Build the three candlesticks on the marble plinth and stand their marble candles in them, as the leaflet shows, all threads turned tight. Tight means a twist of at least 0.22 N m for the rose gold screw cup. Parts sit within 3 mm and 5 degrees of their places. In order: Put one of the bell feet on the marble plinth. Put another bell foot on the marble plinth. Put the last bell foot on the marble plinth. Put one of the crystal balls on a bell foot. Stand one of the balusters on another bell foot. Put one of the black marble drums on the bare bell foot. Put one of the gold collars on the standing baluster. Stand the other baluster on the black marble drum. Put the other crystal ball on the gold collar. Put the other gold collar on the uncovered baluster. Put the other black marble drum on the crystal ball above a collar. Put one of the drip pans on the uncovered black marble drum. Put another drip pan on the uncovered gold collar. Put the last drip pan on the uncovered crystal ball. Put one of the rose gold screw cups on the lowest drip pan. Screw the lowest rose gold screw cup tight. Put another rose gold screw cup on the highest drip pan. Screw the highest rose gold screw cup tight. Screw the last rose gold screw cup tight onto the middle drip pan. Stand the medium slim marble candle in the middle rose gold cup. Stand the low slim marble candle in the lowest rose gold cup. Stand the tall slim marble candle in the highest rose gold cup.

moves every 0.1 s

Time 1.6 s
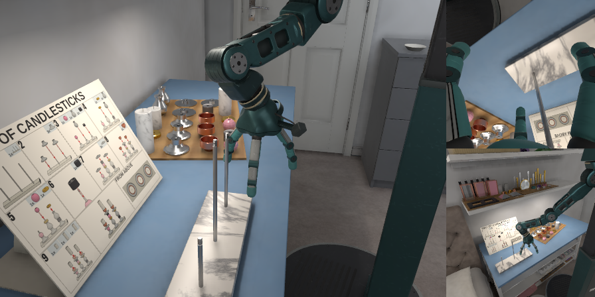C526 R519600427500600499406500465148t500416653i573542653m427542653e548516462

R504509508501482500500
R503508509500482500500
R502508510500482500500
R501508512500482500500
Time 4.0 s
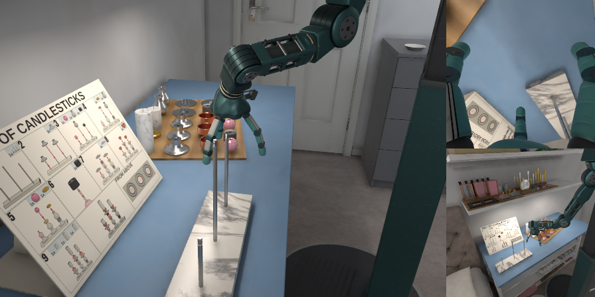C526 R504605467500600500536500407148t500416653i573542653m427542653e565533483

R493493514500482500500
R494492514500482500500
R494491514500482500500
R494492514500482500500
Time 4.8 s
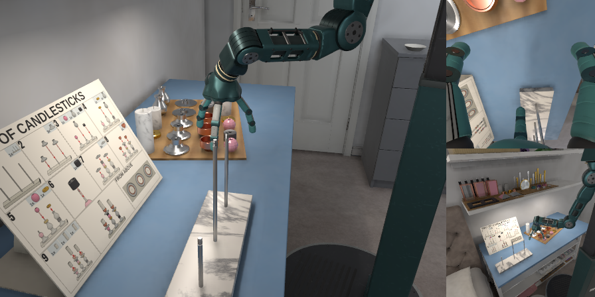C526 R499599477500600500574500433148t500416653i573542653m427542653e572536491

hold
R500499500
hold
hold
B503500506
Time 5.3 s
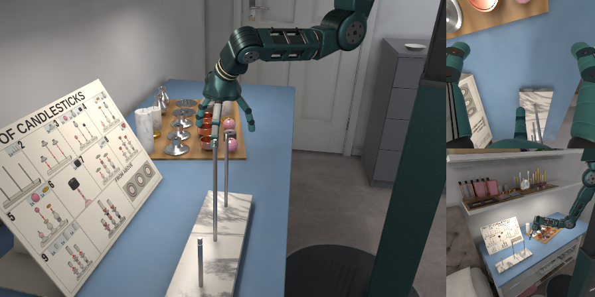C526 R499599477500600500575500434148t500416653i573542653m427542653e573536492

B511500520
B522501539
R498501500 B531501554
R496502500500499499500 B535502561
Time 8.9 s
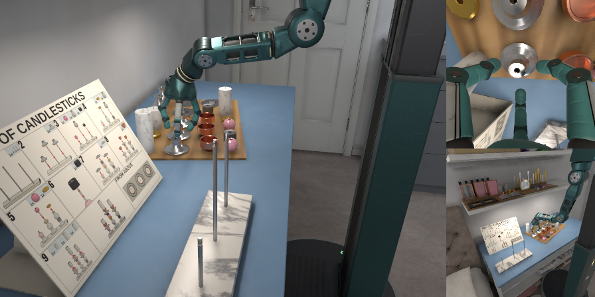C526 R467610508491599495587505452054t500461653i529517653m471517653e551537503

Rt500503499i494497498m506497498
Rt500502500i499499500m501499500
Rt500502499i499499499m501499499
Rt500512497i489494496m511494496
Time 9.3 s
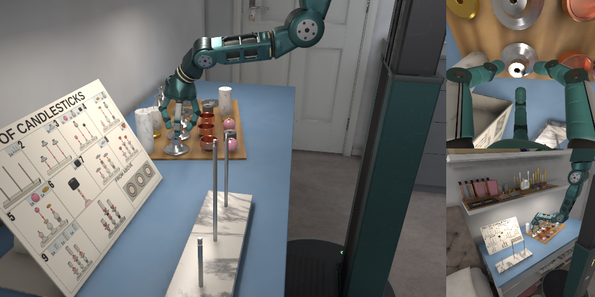C526 R467610508491599495587505452047t500466652i526515652m474515652e551537503

Rt500503500i501500500m499500500
Rt500503499i496497499m504497499
Rt500497501i506504502m494504502
Rt500499501
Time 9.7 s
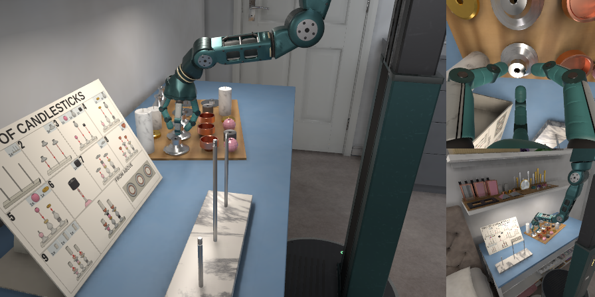C526 R467611508491599495587505452040t500470651i524514651m476514651e551537503

R500502500
R500507500
R500512499
R500516499t500504499i495497499m505497499
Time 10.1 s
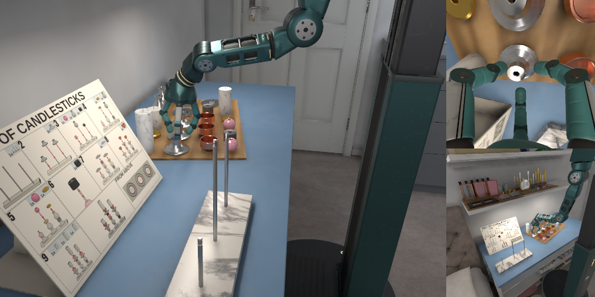C526 R467614508491599495587505452045t500469653i527515652m473515652e550537502

R500518500t500503500i498499500m502499500
R500515500t500508500i493496500m507496500
R500509500t500508501i494497501m506497501
R500504500t500504498i495497498m505497498
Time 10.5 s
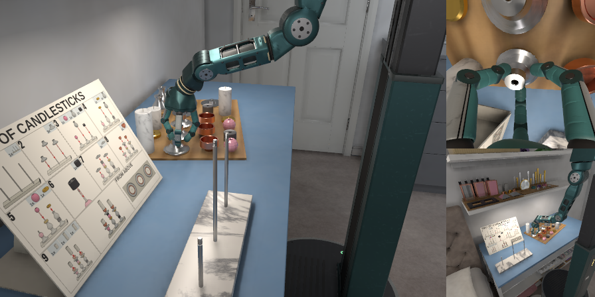C526 R467619508491599495587505452033t500476653i520512652m477513653e548536502

Rt500506496i492495495m510494495
Rt500508495i490494494m513492493
Rt500509496
Rt500511496i493496497m513492494
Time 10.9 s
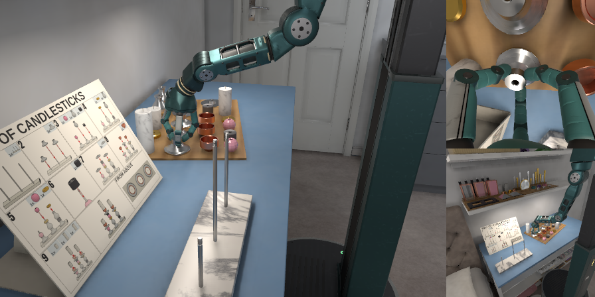C526 R467620508491599495587505452025t500476651i512507648m479512651e548536502

Ri496497498
R500496499500499500500
R501484497t500508497i499499500m510494496
R502471492500498500500
R505462481500497500500i499499500
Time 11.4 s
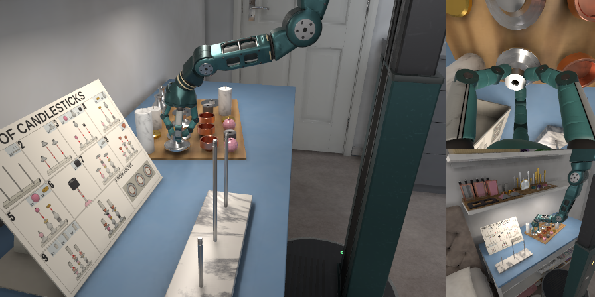C526 R467614507491599495588505453026t500476651i513507648m479512652e551537502

R508459470500494500500t500509497i497498499m511493495
R511461462500493500500t500510496i496497497m513492494
R512465459500492500500t500512496i494496497m514491493
R512469457500492500500i494496497m514491493
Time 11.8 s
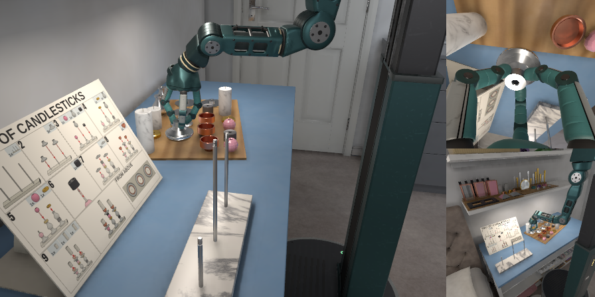C526 R471598492491599494592506461025t500476652i512507648m479512652e558538500

R512470457499492500500i495496497m514491493
R512471456499492499500m514491493
R513471455499492499500i495496497m514490493
R512470455500492500500m514490493
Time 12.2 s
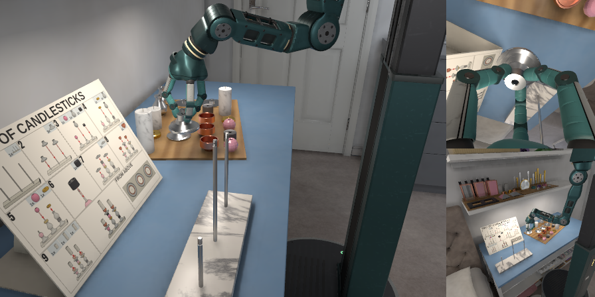C526 R477585474492599493596506473025t500476652i512507648m479512652e559538498

R512470456500493500500i495496497m514490493
R512469457499493499500i495496497m514490493
R512469458499493499500i495496497m514490493
R512467458500493500500i495496497m514490493
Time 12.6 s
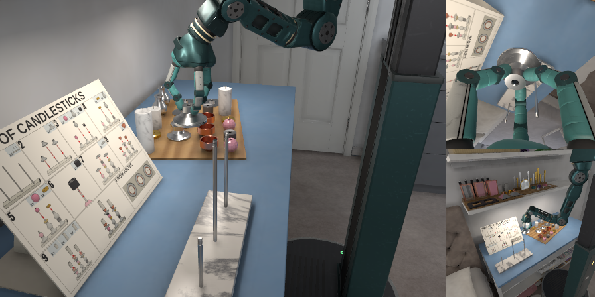C526 R482573455493599492598505483025t500476652i512507648m479512652e555537492

R512467458500493500500i495496497m514490493
R512468457499493499500i495496497m513490493
R512470457499493499500i495496497m513490493
R512472456500493500500i495496497m513490493
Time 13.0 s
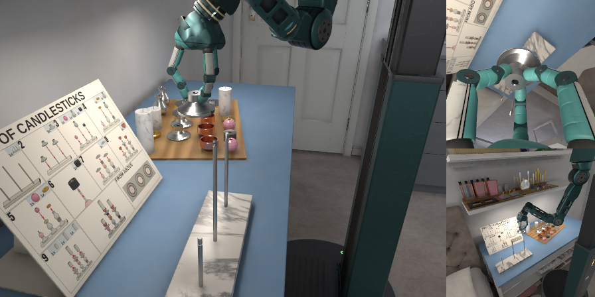C526 R487559437494599492600505493025t500476652i512507648m479512651e549534482

R513476454500493500500i495496497m513489493
R515482451500492500500i495496497m513489493
R515489450499492500500i495496497m513489493
R515497450499493499500i495496497m513489493
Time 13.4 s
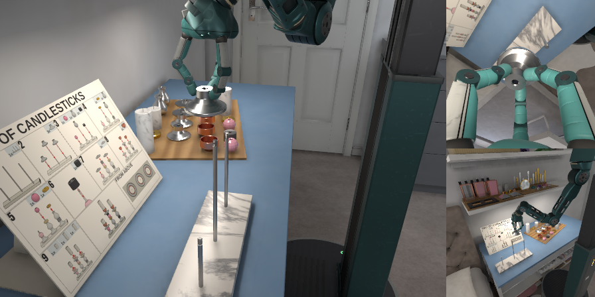C526 R493552417495599491600506504025t500476652i512507648m479512651e547529469

R514504455499494499500i495496497m513489493
R510511468500495500500i495496497m513489493
R506514483i495495497m513489494
R502509493499499500500i495495497m513489494
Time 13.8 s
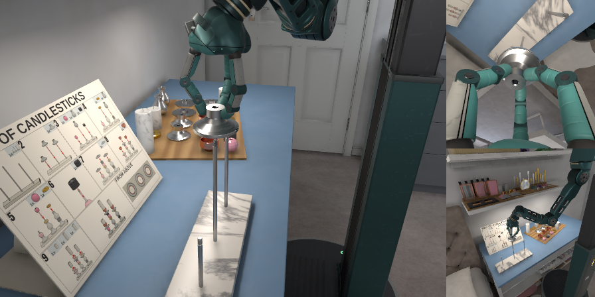C526 R498556403496600492599505511025t500476652i512507648m479512652e547526462

Ri495495497m513489494
Ri495495497m513488493
Ri495495497m513488493
Ri495495497m512488493
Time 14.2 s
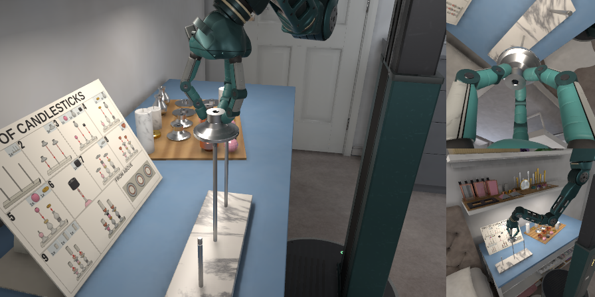C526 R498557402496599491599505511025t500476652i512507648m479512652e547526463

Ri495495497m512488493
R500500499i495495497m512488493
R499501498i495495497m512488493
R499502498i495495497m512488493
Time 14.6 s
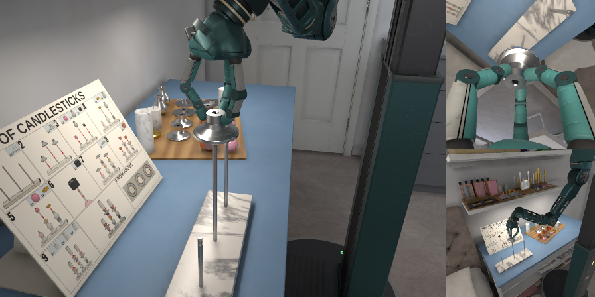C526 R498557402496599491599505511025t500476652i512507648m479512652e547525462

R499504499i495495497m512488493
R500506500i495495497m512488493
R501506500i495495497m512487493
R501505500i495495497m512487493
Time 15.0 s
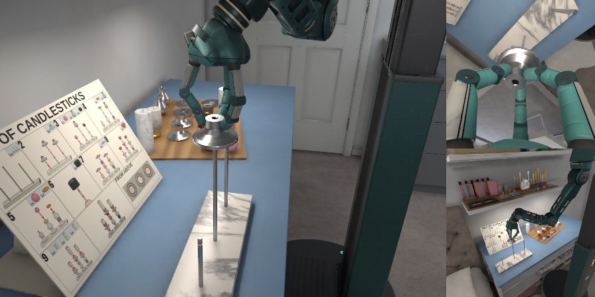C526 R497560401496600491599505511025t500476652i512507648m479512652e548526463

R500504500i496495497m512487493
R500504501i496495497m512487493
R500503501i496495497m512487493
Rt500512495i496495497m512487493
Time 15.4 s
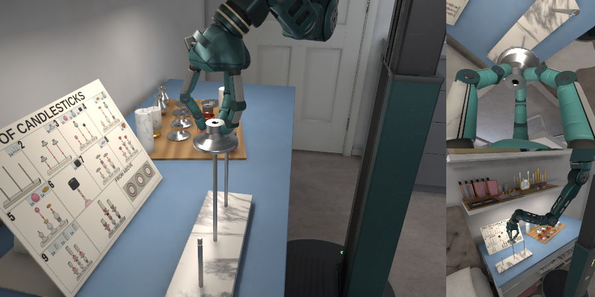C526 R497562401496599491599505511025t500476652i512507648m479512652e548526463

Ri496495497m512487493
Ri496495497m512487493
R500500500i496495497m512487493
R500506500i496495497m512487493
R500513500i496495497m512487493
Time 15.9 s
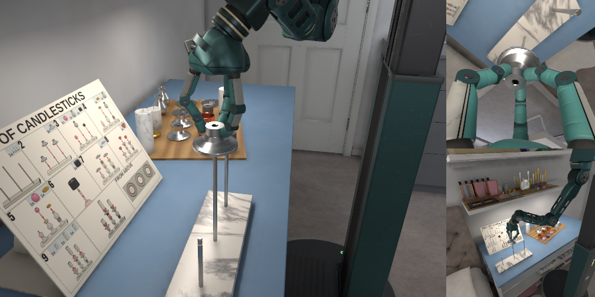C526 R497564401496599491599505511025t500476652i512507648m479512652e548526463

R501517501i496495497m512487493
R501518501499500501500i496495497m512487493
R501521501495500503500i496495497m512487493
R501524502490500505500i496495497m512487493
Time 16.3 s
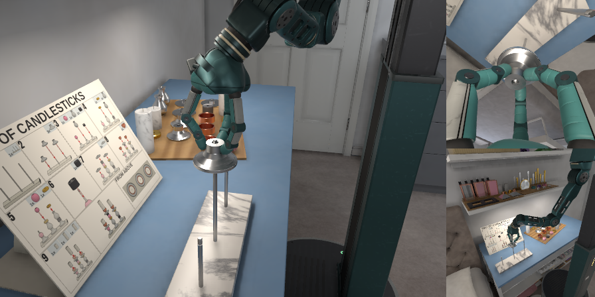C526 R497572401494599487599508511025t500476652i512507648m479512652e550528467

R501526503487500506500i496495497m512487493
R501526503486500506500i496495497m512487492
R501527503486500506500i497495498m512486493
R501527503487500506500i497495498m512486493
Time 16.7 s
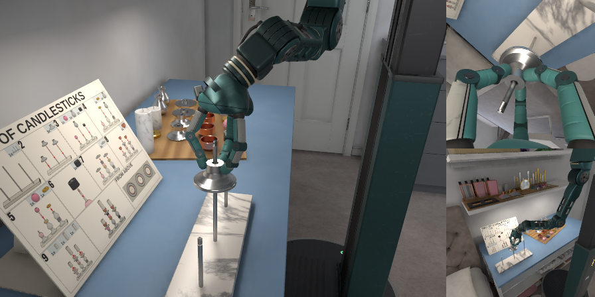C526 R498583402485593468598518508024t500476652i511507647m479512652e556534478

R501528502491500504500t500513494i498496498m512486492
R501528501i498496498m512486492
R501528501i498496498m512486492
R501527501t500512495i498496499m512486492
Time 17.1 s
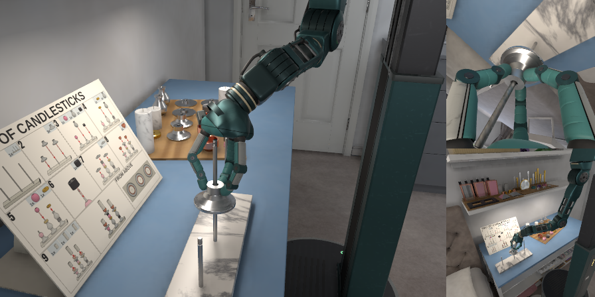C526 R498595402483591462598521507024t500476652i512507647m479512652e558535481

R501527501i498496499m512486492
R500527501i498496499m512486492
R500527501i498496499m511486492
R500527501i498496499m511486492
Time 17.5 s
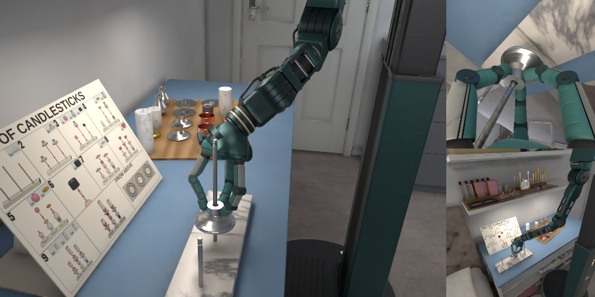C526 R498606402483591462598521507025t500476652i512507647m479512652e556534479

R500528501t499513494i498496499m511486492
R500527501t499512495i498496500m511486493
R501519501i498496500m511485493
R501510501t499513494i499496499m511485492
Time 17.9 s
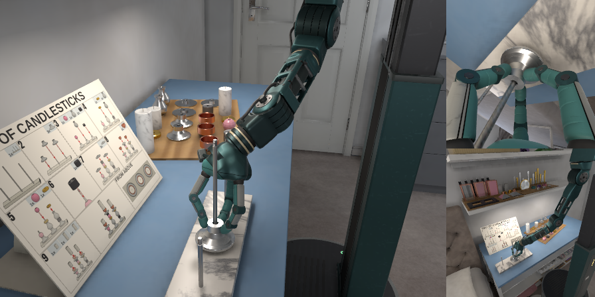C526 R498616402483591462598521507025t500476652i512507647m479512652e553532474

Ri499496499m511485492
R500501501i499496499m511485492
Rt499512495i499496500m511485493
Ri499496500m511485493
R500501501t500510496i500497500m510490494
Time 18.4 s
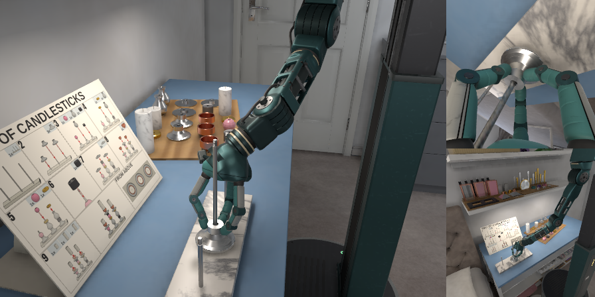C526 R498616402483591462598521507025t500476652i512507647m479512652e553532473

Rt500504499i500499500m504495498
R500500501t500499500m499500500
Rt500499500i501501500
R500498500t500498499i502501500m499501499
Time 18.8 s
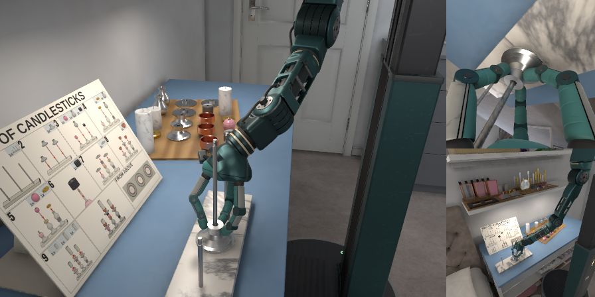C526 R498617402483591463598521507028t500473653i512507647m478513652e553532473

Rt500498499i503502500m498501499
R500497500t500496500i506504502m496502500
R499487500i509505504
R499473500i510506505m497502501
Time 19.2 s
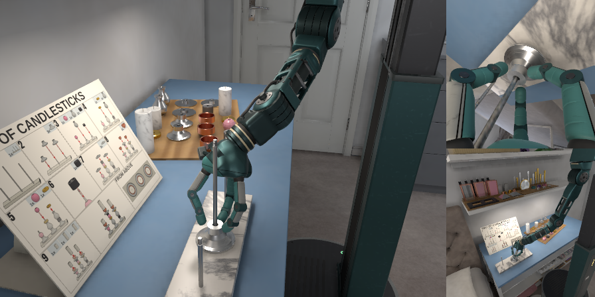C526 R497613402483591462598521507038t500470652i519511649m474515652e554533475

R500459500i508505503
R501450500t500499500i506503502
R501445500
R500443500i502501501
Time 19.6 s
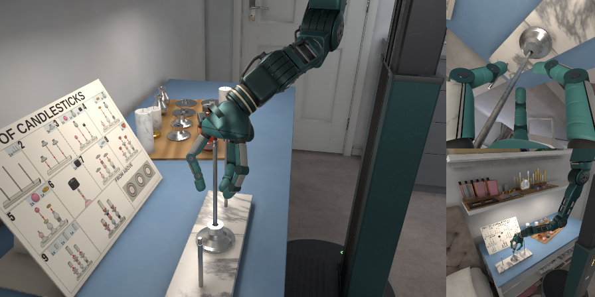C526 R498592402483591462598521507044t500469652i526515652m473515652e558535481

R500443500
R499445499
R499447499
R499448500i501500500
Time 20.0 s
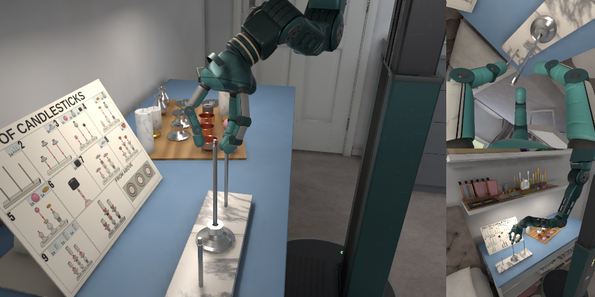C526 R498569402483591462598521507045t500469652i526515652m473515652e557535481

R498455508501502499500
R496464517501506499500
R492476531502511499500
R488485543503515498500
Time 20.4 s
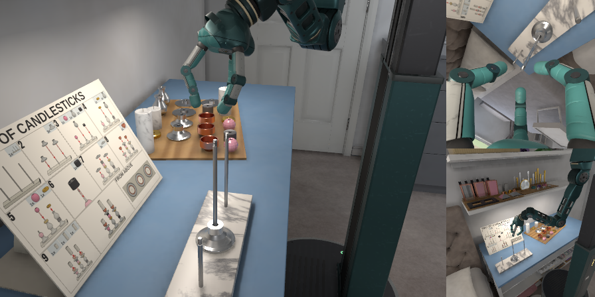C526 R495555412480592466598520496046t500469652i527516652m473515652e556535480

R487493550504518497500
R486499552504519498500
R487507551503519498500
R487512550503519497500
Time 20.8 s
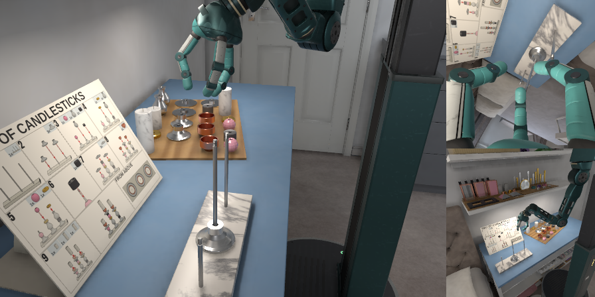C526 R490556433476594476594517471046t500469652i527516652m473515652e557536486

R488517550503518497500
R488520549503518498500
R488523548503518498500
R488524547502517497500
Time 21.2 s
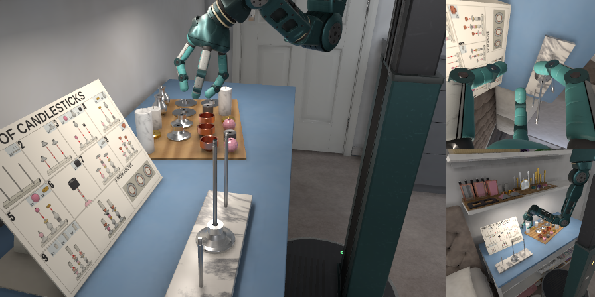C526 R484564454475596486584514448046t500469652i527516652m473515652e559538493

R488525547502517497500
R488525547502518497500
R487524548502518498500
R487523548501517498500
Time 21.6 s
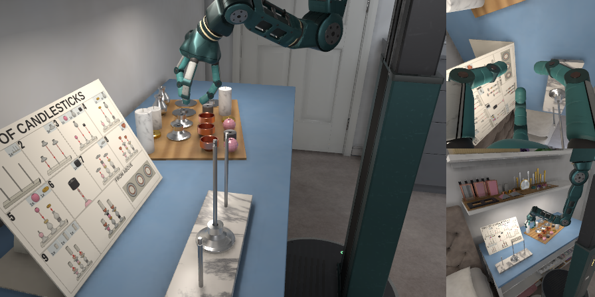C526 R479575474476597494569512429046t500469652i527516652m473515652e560538497

R488522548501517497500
R487522548501518497500
R487522547501518497500
R487523547501518497500
